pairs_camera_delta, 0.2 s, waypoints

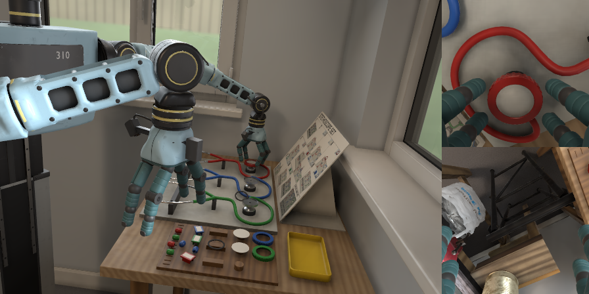R -84 94 580, -10 95 31, 54 -21 81, 112, tips 19 -66 131, 19 66 131, -19 66 131, -19 -66 131. L 118 48 1402, -10 95 31, -81 -26 53, 54, tips 19 35 131, 19 -35 131, -19 -35 131, -19 35 131. Base. Camera 522, 9 -95 -31

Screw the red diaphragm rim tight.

R: position x=+0 y=+0 z=+0 rotation rx=+0.0 ry=+0.0 rz=-0.1 | L: position x=-1 y=+6 z=+2 rotation rx=+2.2 ry=-22.9 rz=-7.5 grip=+1 index index_x=+0 index_y=+0 index_z=+0 middle middle_x=+0 middle_y=-1 middle_z=+0 ring ring_x=+0 ring_y=+1 ring_z=+0 | base forward=+0 left=+0 turn_left=+0.0
